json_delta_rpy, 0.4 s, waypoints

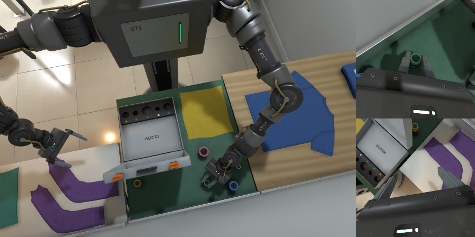R 415 -422 203, 29 41 -86, 82 -57 0, 110. L 649 104 30, 44 -56 -70, -79 -61 0, 27. Base. Camera 601 -17 1008, -29 5 -96, 20 98 -1

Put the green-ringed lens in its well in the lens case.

{"right": {"position": {"x": 0.0, "y": -0.2, "z": -0.1}}, "left": {"position": {"x": -0.5, "y": 0.7, "z": 14.0}, "grip": 0.17}, "base": {"forward": 0.1, "left": 0.0, "turn_left": 0.0}}
